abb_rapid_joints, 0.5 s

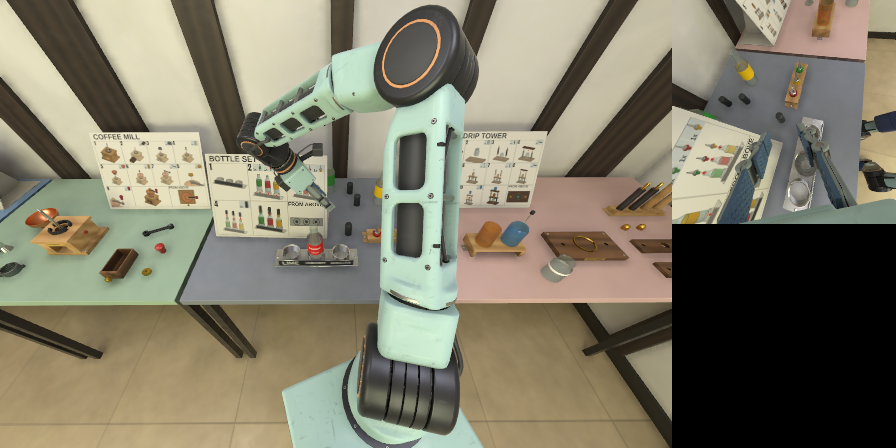R joints 32 39 57 105 115 -77 134, 518 -64 236, 7 -52 -85, -99 -12 -1, 47. Torso joints 375. Base. Camera -7 106 730, 63 -25 -74, -37 -93 0
MoveAbsJ [32.3,38.8,56.6,104.8,115.2,-77.5,133.9], vmax, fine, tool0;
g_MoveTo 46.6;
Set_torso [375.3];
Set_base [0.0,0.0,0.0];

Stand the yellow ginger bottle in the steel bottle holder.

MoveAbsJ [38.1,49.3,53.1,80.4,117.0,-79.5,117.0], vmax, fine, tool0;
g_MoveTo 54.4;
Set_base [0.1,0.2,0.0];
